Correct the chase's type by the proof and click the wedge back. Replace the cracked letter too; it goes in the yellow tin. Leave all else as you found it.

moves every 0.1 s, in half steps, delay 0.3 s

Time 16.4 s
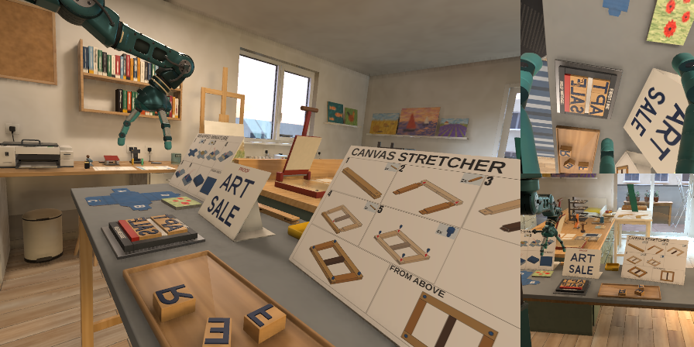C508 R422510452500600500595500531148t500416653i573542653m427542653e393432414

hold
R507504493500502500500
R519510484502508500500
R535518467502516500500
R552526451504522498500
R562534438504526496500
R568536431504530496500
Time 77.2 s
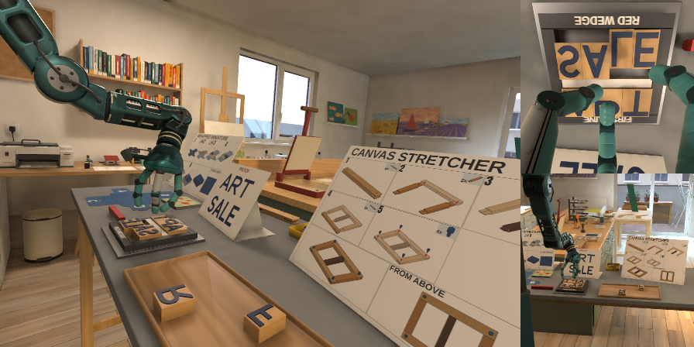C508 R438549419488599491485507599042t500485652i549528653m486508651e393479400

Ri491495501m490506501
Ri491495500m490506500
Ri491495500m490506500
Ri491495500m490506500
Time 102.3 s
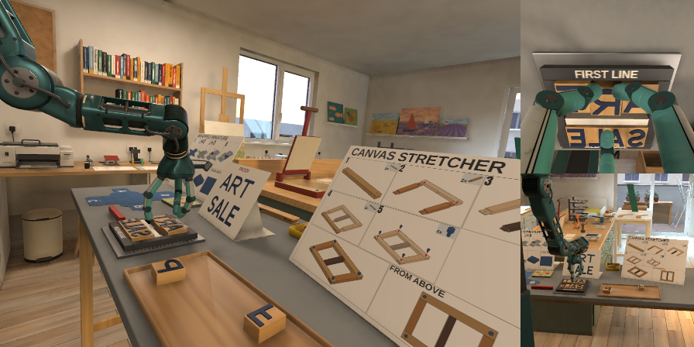C508 R448553426500600501515501401048t500484653i513508653m443533653e390485384

R429490444
R416490436498500500500
R413490432
R420492435498502500500
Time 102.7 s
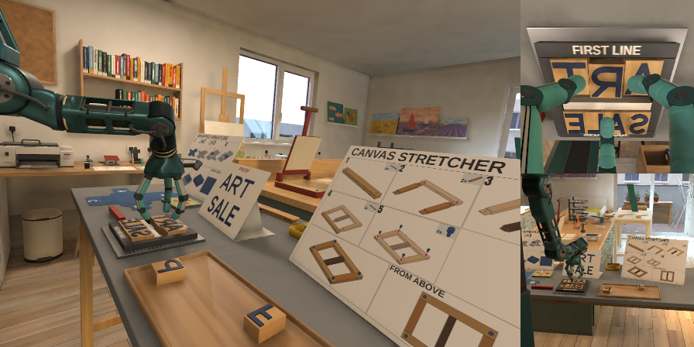C508 R440552420500600501515501401060t500462653i532518653m465520653e383488380

R429494444
R448496461
R468496475
R487498487
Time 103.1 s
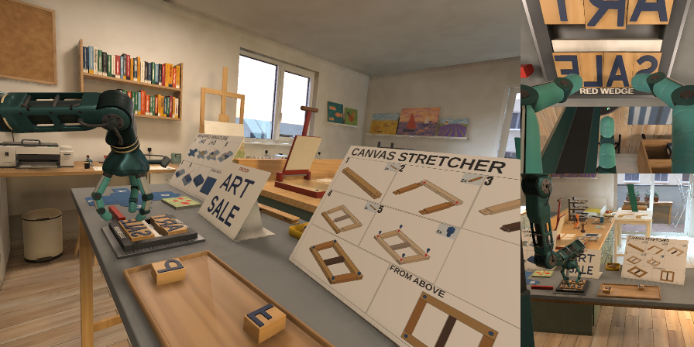C508 R423550406501600500514500401063t500460652i534520653m466520653e363492372

hold
hold
hold
R500520502
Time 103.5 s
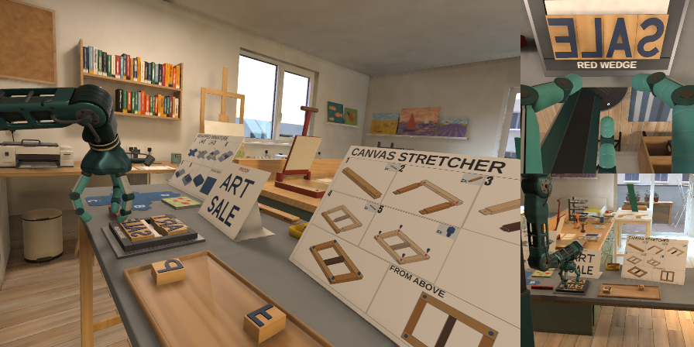C508 R417550401500600500514500401063t500460652i534520653m466520653e354492370

R502538504
R507542505
R511534509500498500500
R515520511
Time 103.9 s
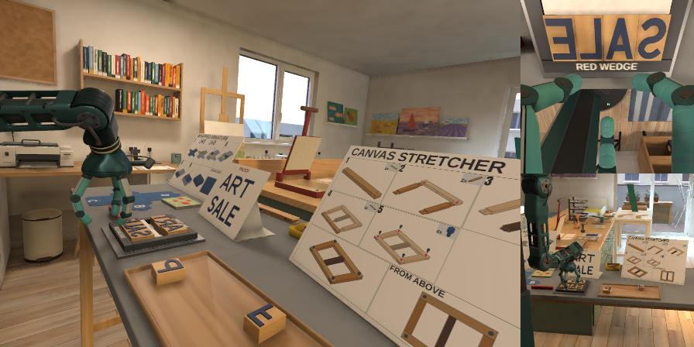C508 R417552402500600500514500401063t500460652i534520653m466520653e355492370

R517508514
R517502514
R515502513
Rt500500501
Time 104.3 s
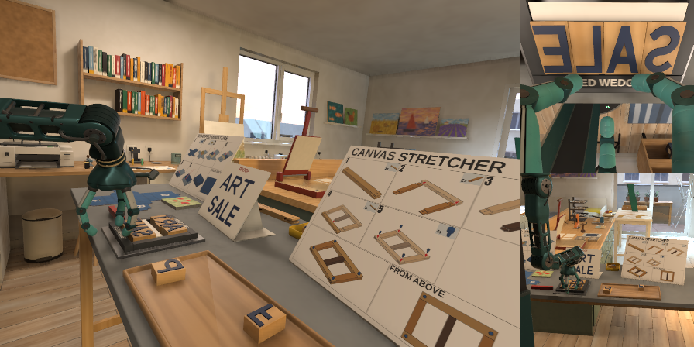C508 R419558404500600500515500401062t500460652i534520653m466520653e358492371

hold
R496494496
R489486491i502501500
R487478489
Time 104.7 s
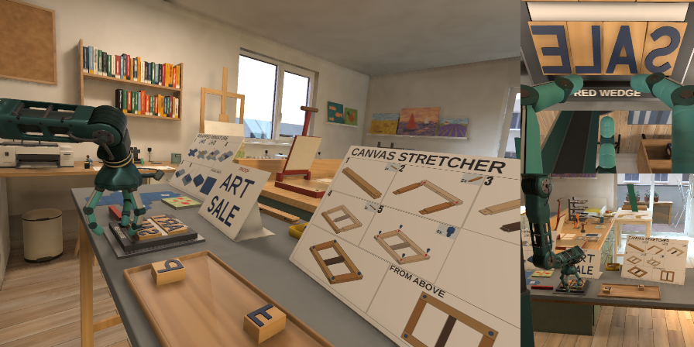C508 R421559405500600500515500401062t500461652i533519653m466520653e361492372

R489474493i501500500
R493482495
R498492498i499500500
hold
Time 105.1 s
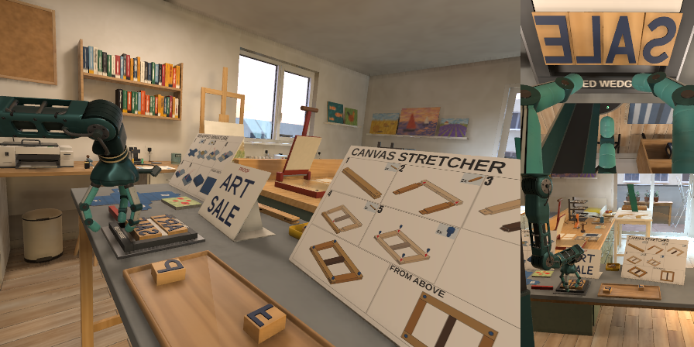C508 R419555404500600500515500401063t500460653i535520653m466520653e358492371

hold
R502482500t500498500i502501500m498501500
R498462502t500492500i507504500m493504500
R491454513t500487500i511507500m489507500
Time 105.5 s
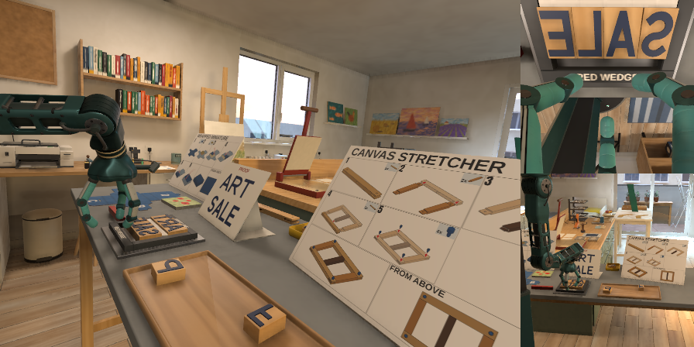C508 R419554404500600500515500401063t500460653i535520653m466520653e357492371

R481460530t500483500i515508500m485508500
R465478555t500482500i516509500m484509500
R455498575t500482499i516509499m484510499
R448508583t500481499i516509499m483510499
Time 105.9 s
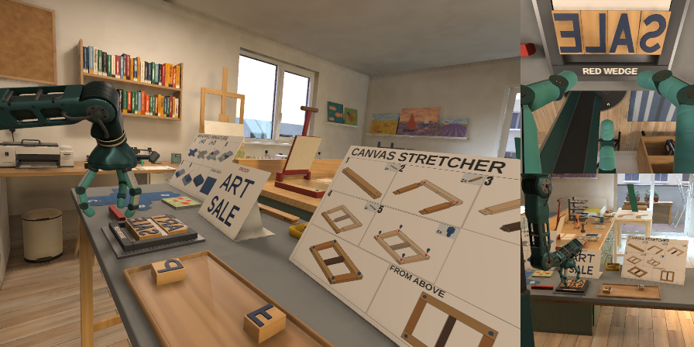C508 R418546405500600500515500401080t500451653i542524653m458524653e357492371

R448510585t500482499i516509499m483510499
R446510587t500484500i517510499m484509499
R448512585t500484496i516510495m484509495
R453510579t500488495i514508494m487508494
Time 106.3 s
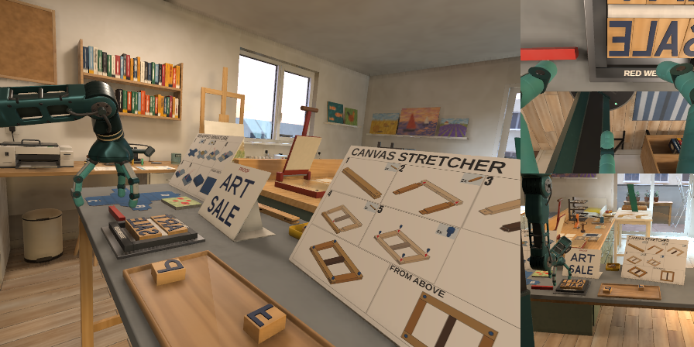C508 R408545421500600499515499401125t500428653i561535652m439535653e355492369

R460508566t500489494
R470506549t500492496
R481504530
R491502515t500500499
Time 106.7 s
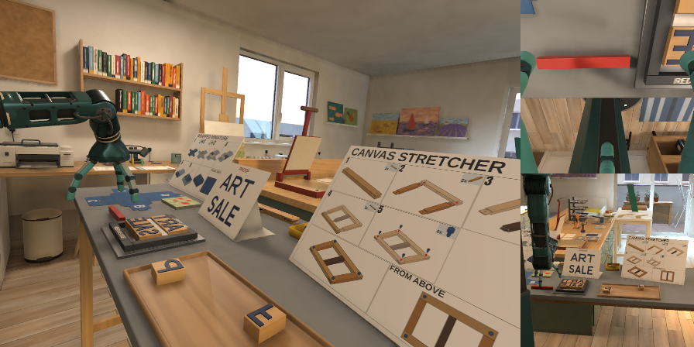C508 R398548437500600499515499401148t500410649i579546648m421546648e357492370

R496500504502500500500
hold
hold
R489510487500498500500
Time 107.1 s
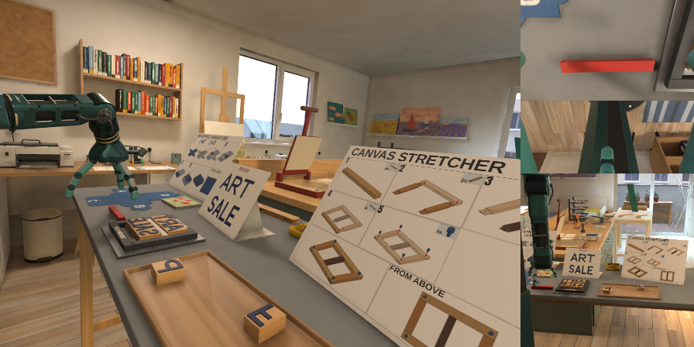C508 R395548443500600499515499401148t500404646i582548646m418548646e359492372

R476520476
R474534476500496500500
R483542486
R493544493
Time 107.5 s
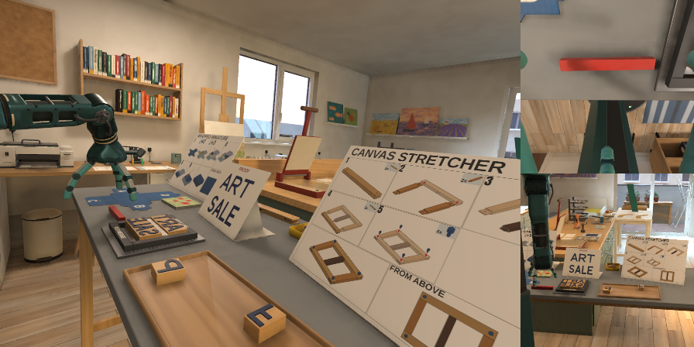C508 R393550441500600500516500401148t500405646i582548646m418548646e358492371

R498538498
R500532500
R500526500
R500516500
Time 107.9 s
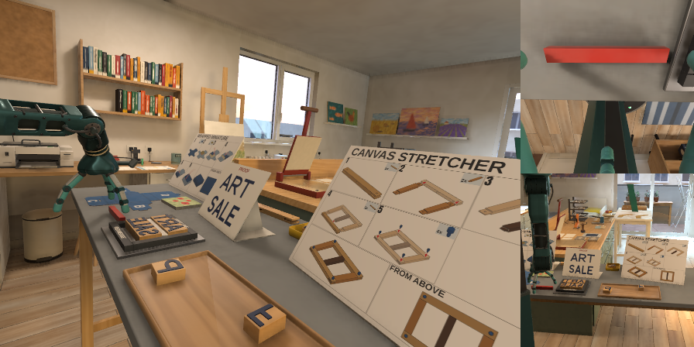C508 R390558438500600500517500401148t500405646i582548646m418548646e356492367

hold
hold
hold
Rt500512507i488493506m512493506
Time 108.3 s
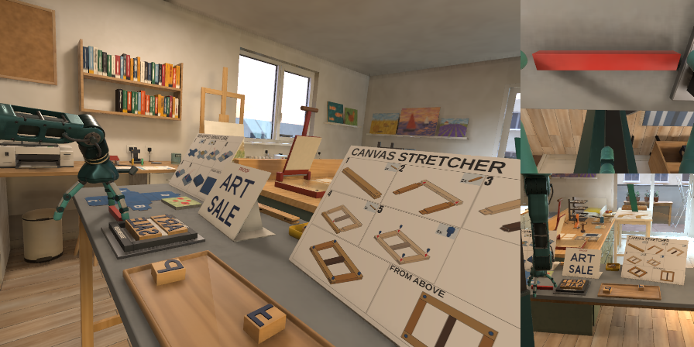C508 R390562439500600500517500401148t500405646i582548646m418548646e356492368

Rt500511505i487492506m513492506
Rt500509504i487492506m513492506
Rt500502501i488493504m510494503
Ri486492505m507496502
Rt500502501m506497501
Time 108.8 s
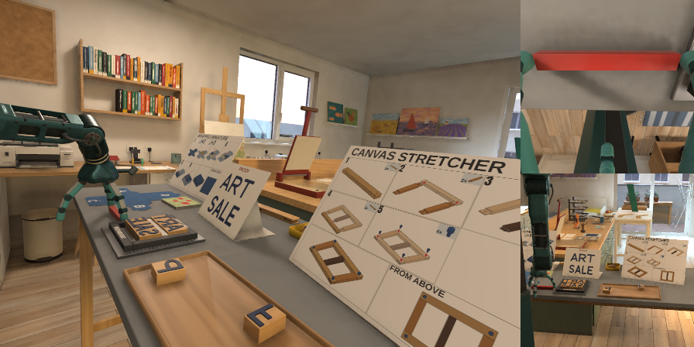C508 R390562439500600500517500401148t500413650i575543650m425543650e356492368

Rm505497500
Rt500507503m505497500
Rt500512505m505497500
Rt500516506m505497500
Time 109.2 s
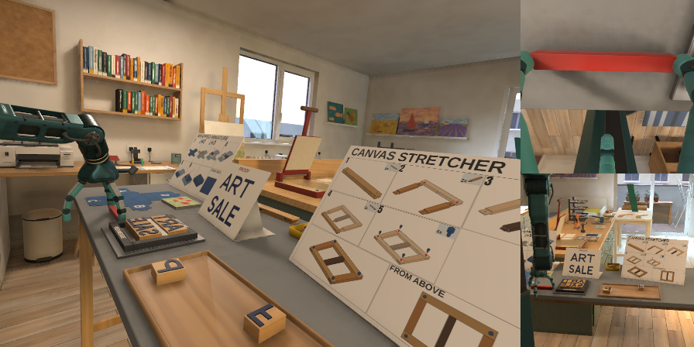C508 R390562439500600500517500401148t500410649i571541652m435537654e356492368

hold
Rt500508502m504498499
R502498498t500508503m504498499
R502484498t500509503
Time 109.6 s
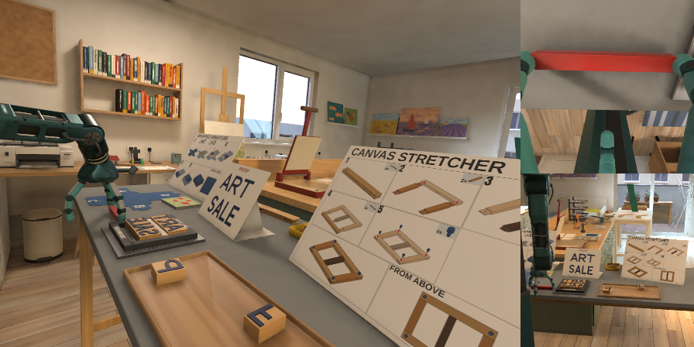C508 R390562439500600500517500401142t500412650i571541652m442533653e356492368

R500464500t500512504
R500450502
R502446498
R509448487500500502500
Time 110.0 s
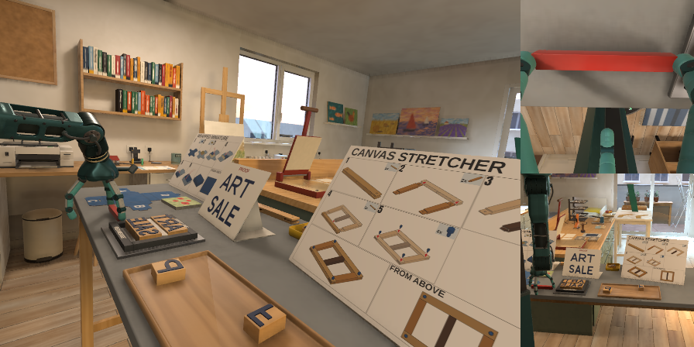C508 R390560438500600500517500401139t500412650i572541652m446531653e356492367

R520454474
R538474452
R552492431502500502500
R559504420
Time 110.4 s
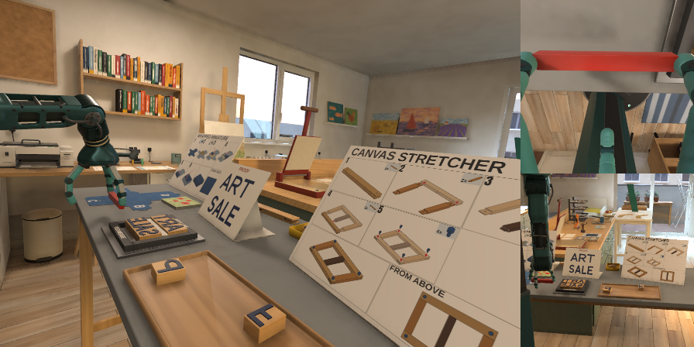C508 R391549437500600500517501401138t500413651i572542652m447531653e355492366

R559506418502500500500
R561508418500500500500
R559508420500500502500
R555508427
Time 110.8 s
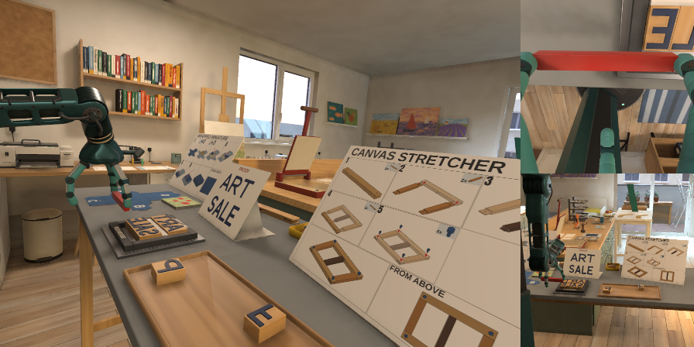C508 R402547423498600502517503402138t500413651i572542652m447531653e352491366

R548506437500500500500
R536504452
R521502470
R511502485
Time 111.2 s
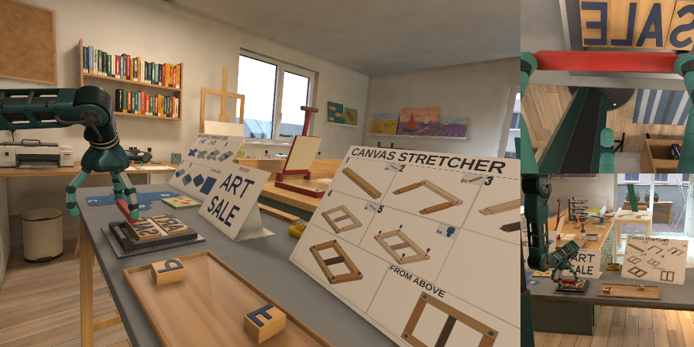C508 R413549407497600504517504402138t500413651i572542652m447531653e353492369

hold
hold
hold
R500508502
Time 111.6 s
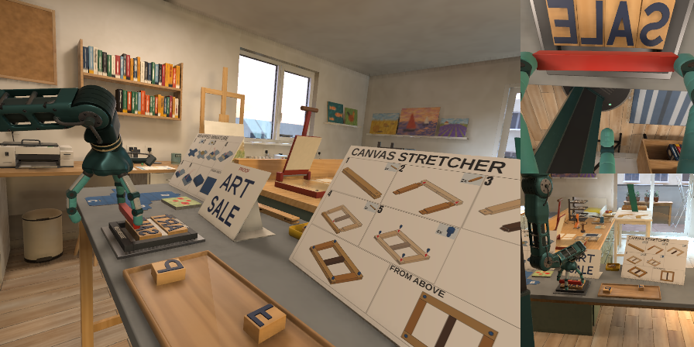C508 R417549401498600504517504402138t500413651i572542652m447531653e356492371

R498518502498500502500
R498522502498502504500
R498522502498502504500
R498522502498500502500
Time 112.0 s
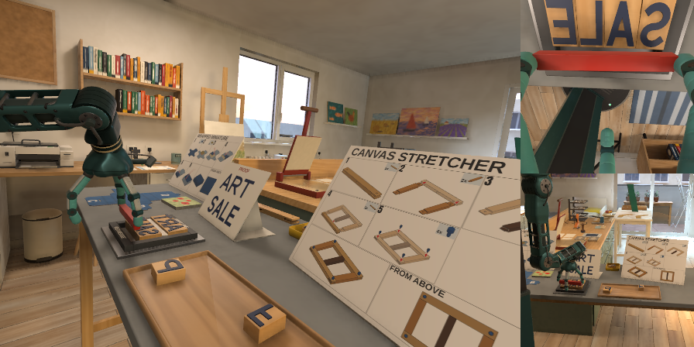C508 R417551402498600503517504402138t500413651i572542652m447531653e357492371

R498520500498500502500
R500512498
R504504498
R504500496
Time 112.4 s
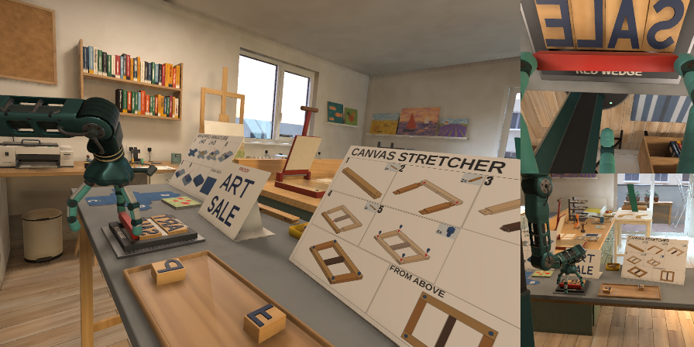C508 R417555402495600502516503401138t500413651i572542652m447531653e358492371

R504500496
hold
hold
R498504500496500496500
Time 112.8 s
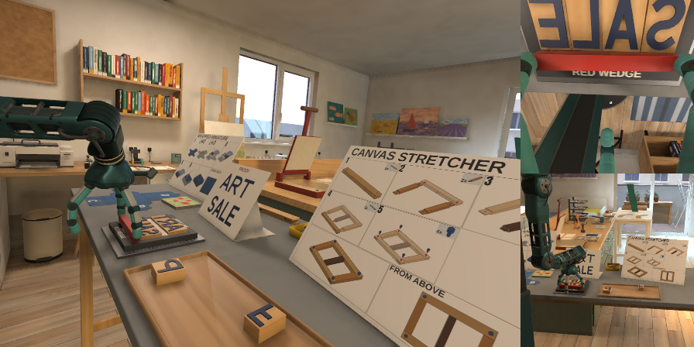C508 R417556401494600502516503401138t500413651i572542652m447531653e359492371

R498510502493500495500
R498514502
R498514502498500498500
R498508502498500498500
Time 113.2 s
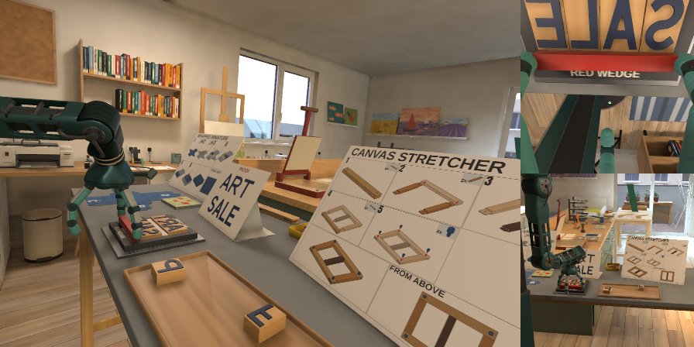C508 R417557401496600500516501401138t500413651i572542652m447531653e358492371

hold
hold
hold
Rt500488494i512507494
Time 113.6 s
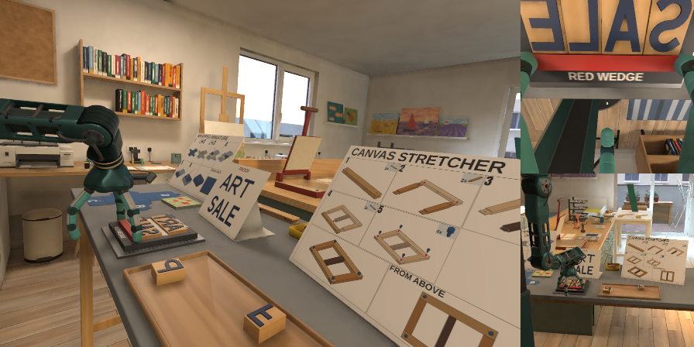C508 R417559401498600498516498401138t500413651i573542651m447531653e357492371

Rt500485492i513508493
Rt500482489i513508493
Rt500492496
Rt500501501i501500500
Rt500505504i497499502
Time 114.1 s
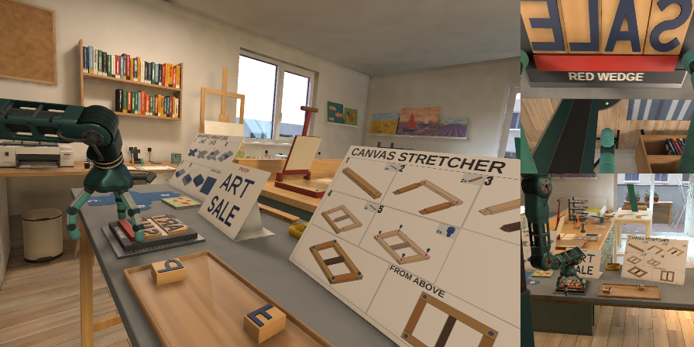C508 R417559401498600498516498401148t500402645i582547647m447531653e357492371

Rt500506504
hold
hold
R500486500t500501501
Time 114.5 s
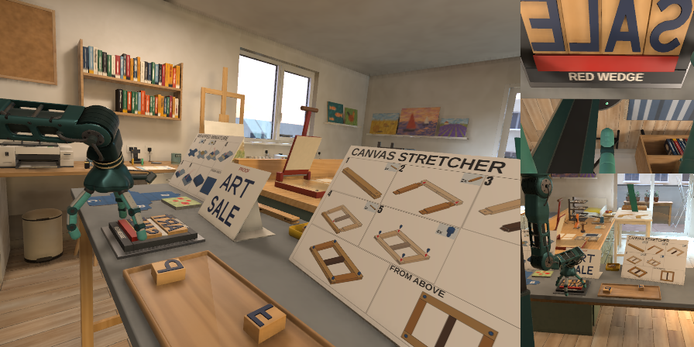C508 R417559401498600498516498401148t500400644i584549646m447531653e357492371

R502472502t500501500
R509468507
R520472516
R537484529502500500500
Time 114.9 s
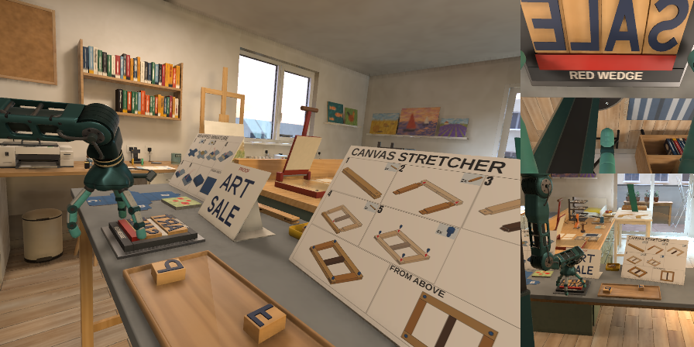C508 R417557401498600498516498401148t500403646i583548647m447531653e357492371

R550496542502502498500
R559500547502502498500
R559502549
R554504545502500498500
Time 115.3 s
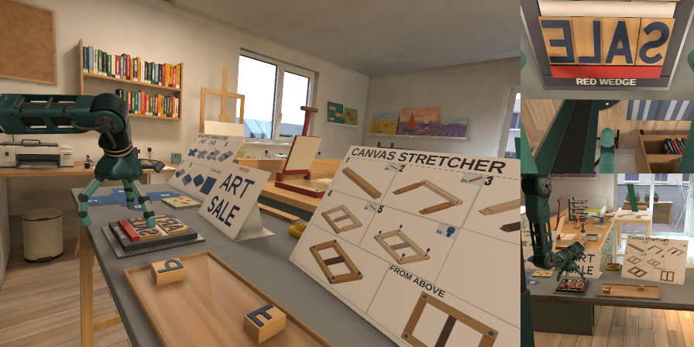C508 R422553406498600498516499401148t500404646i583548647m447531653e361492372

R548506542504500498500
R532516525
R513524511
R502524502
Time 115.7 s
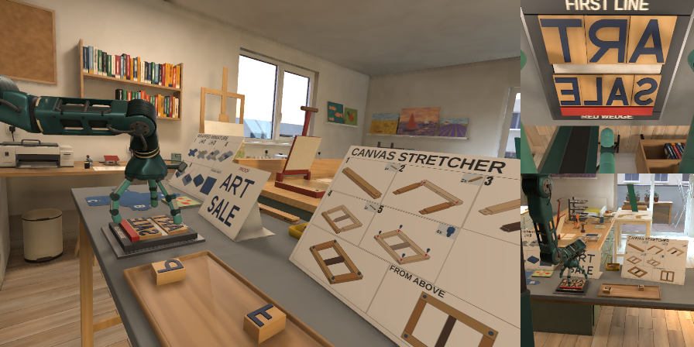C508 R434554416499600499515499401148t500404646i583548647m447531653e374490376

R500518500
R498514498
hold
hold
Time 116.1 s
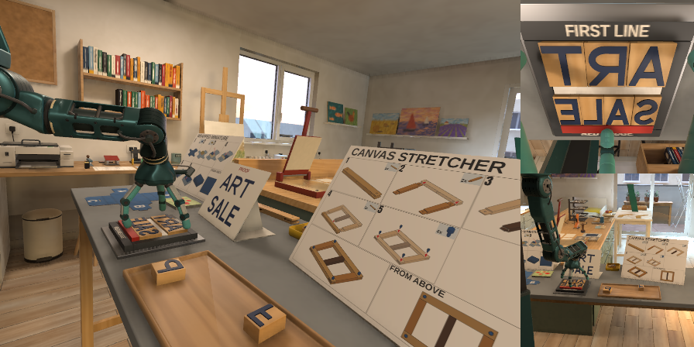C508 R437557418499600500515500401148t500404646i583548647m445531652e379489378

R498492498
R498472498
R498444500
R498428498
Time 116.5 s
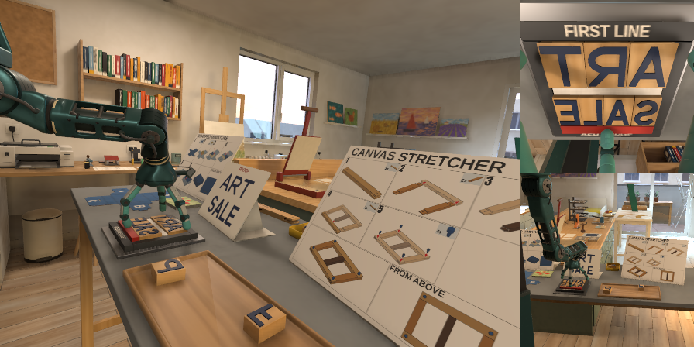C508 R437557418498600499515499401148t500404646i583548647m446531651e380488379

R498420498
R500420500
R502422502
R502428502
